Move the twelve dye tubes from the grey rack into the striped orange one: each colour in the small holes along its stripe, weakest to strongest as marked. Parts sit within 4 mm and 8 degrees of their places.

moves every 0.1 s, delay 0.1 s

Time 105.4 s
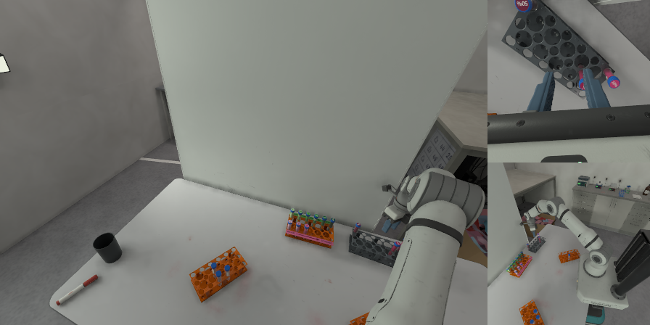C535 R652685387499600500594501535036e601581324

R544511492
R530515495
R516516497
R506511499500501500500
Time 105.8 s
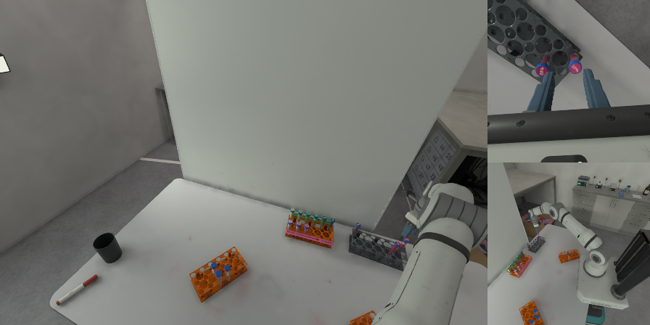C535 R669689383500600500594500534036e610594322

R502505500
hold
hold
hold
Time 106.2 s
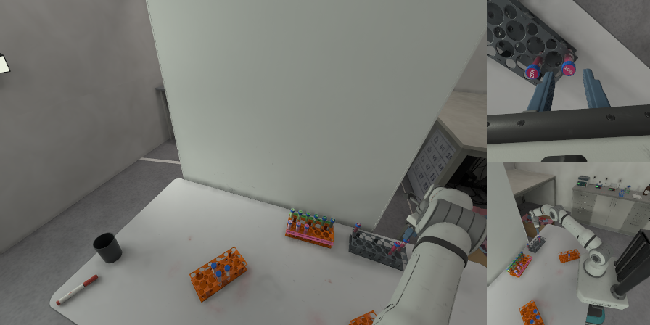C535 R671692383499600500594501534036e611597322

hold
R500506500
R500512501
R500517500
R500516500
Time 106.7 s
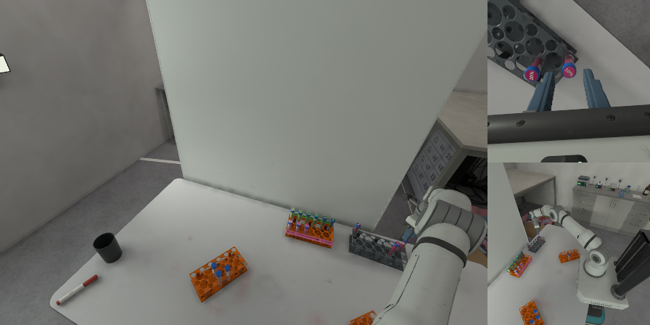C535 R671694383499600500594501534036e611599323

R500514500
R500510500
R500505500
hold
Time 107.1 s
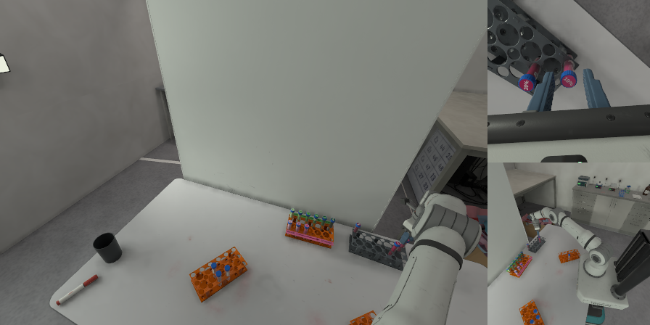C535 R671700383500600500594500534036e612603323

hold
R500500500500500500479
hold
hold
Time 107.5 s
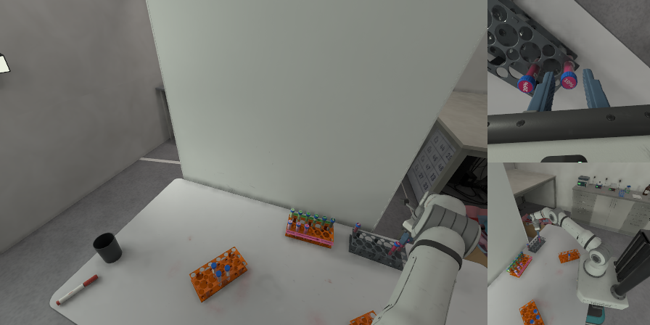C535 R671700383500600500594500534031e612603323

hold
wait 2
R500498500500500500495
R500493500
R500485500
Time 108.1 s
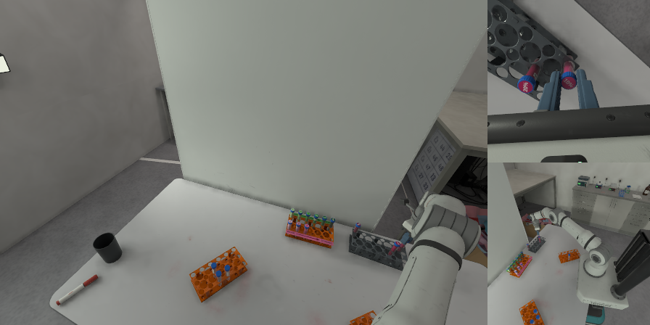C535 R671700383500600500594500534019e612603323

R500472500
R500460500
R498449500
R492446501
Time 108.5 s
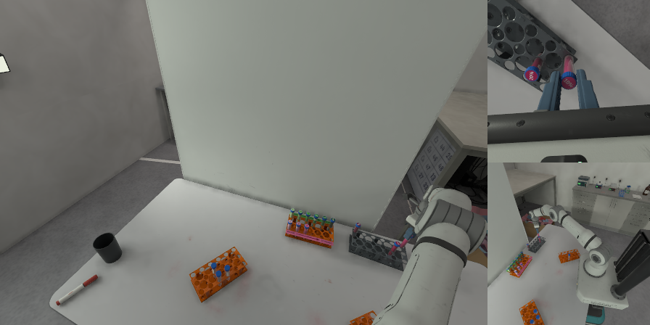C535 R671690383500600500594500534019e611597322

R478450504500499500500
R462461506
R449476508500499500500
R444488509500499500500
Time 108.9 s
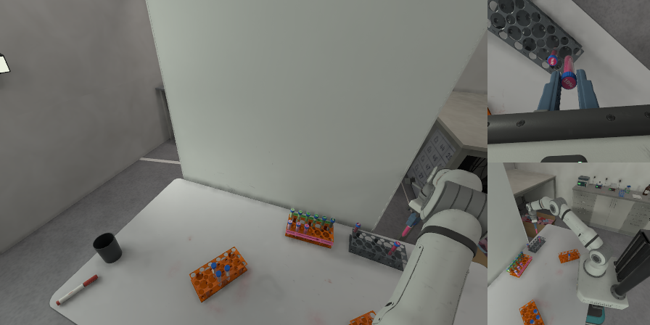C535 R663671385500600500594500534019e604580321

R442497509500498500500
R441499509
R441500509
R441499509500499501500
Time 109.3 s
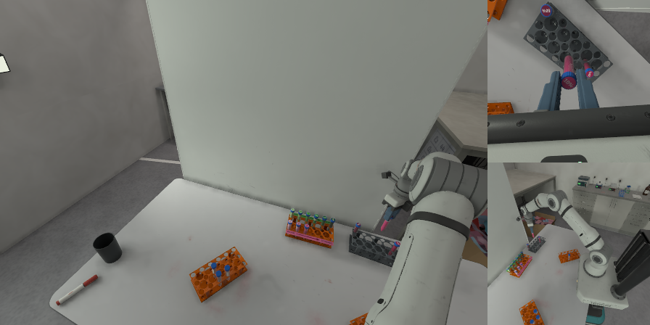C535 R640668388501600500593499536019e591567321

R441500509500498501500
R441499509
R441500510500498500500
R441500510
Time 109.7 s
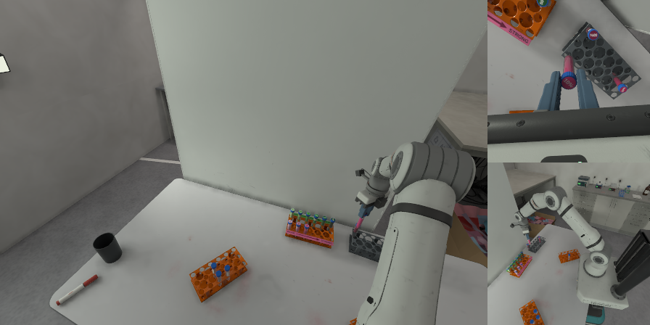C535 R616668392500600500593500538019e579560323

R441500509
R442501509500499501500
R447505508500498501500
R454510507
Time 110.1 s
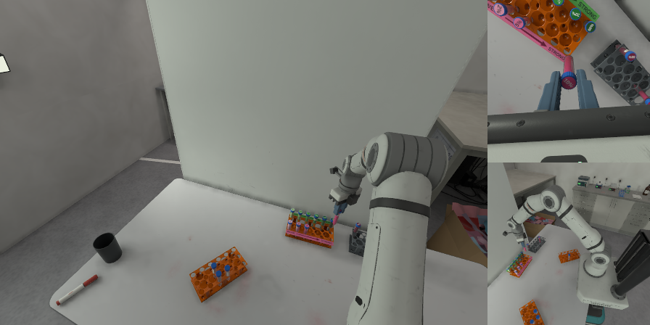C535 R593668396501600500592499539019e567556324

R469514505
R483515502
R495510500
R499503500
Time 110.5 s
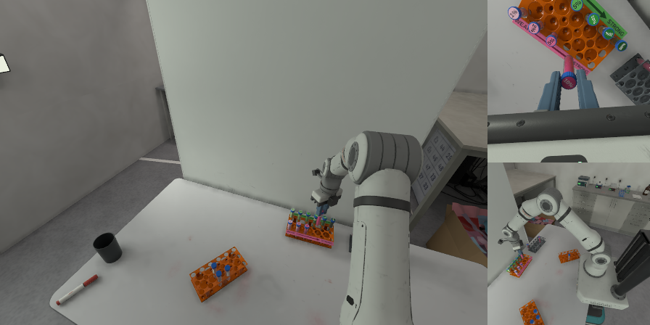C535 R579673398500600500591500541019e561557327

hold
hold
hold
R500508500
R500518501
